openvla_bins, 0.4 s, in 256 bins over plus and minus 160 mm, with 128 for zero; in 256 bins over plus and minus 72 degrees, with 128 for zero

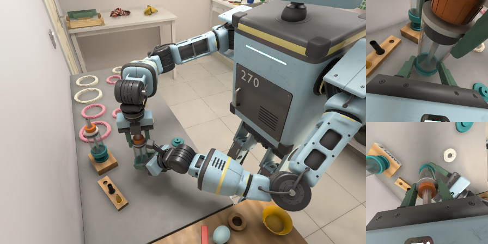R -155 72 747, -1 77 64, 98 -11 14, 48. L -152 146 807, -71 15 69, 52 -55 65, 59. Base. Camera 699, 0 -76 -65

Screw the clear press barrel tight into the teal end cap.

128 128 128 128 129 128 147 128 128 128 128 128 128 123 128 128 128
